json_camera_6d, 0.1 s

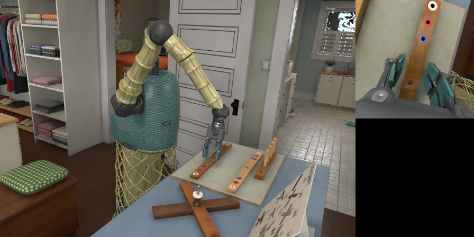R 172 190 1433, -20 98 5, -86 -20 46, 56. Base. Camera 669, 5 -95 -31
{"arm": {"position": [0.172, 0.190, 1.433], "rotation": [-0.463, -0.050, -0.885, -0.865, -0.195, 0.463], "gripper": 0.056}, "base": [0.000, 0.000, 0.000]}

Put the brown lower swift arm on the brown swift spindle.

{"arm": {"position": [0.171, 0.204, 1.437], "rotation": [-0.462, -0.049, -0.886, -0.865, -0.195, 0.462], "gripper": 0.056}, "base": [0.000, 0.000, 0.000]}
